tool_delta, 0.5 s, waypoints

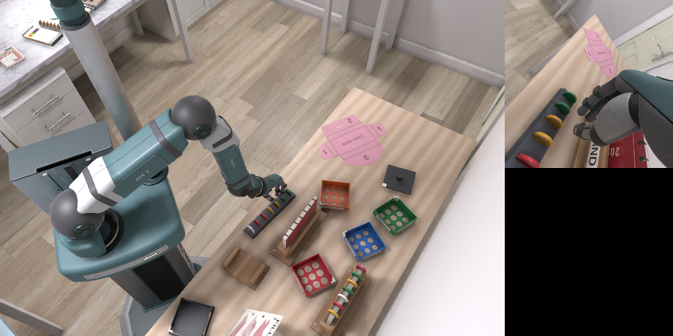R 3 1191 673, 19 97 -13, 70 -4 72, 12, tips 15 33 124, 24 60 125, 6 60 125. Base. Camera 1285, -6 83 56, 100 7 0

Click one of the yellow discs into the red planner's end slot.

R521503548500501498499t500500500i500500500m500499500 B500500500
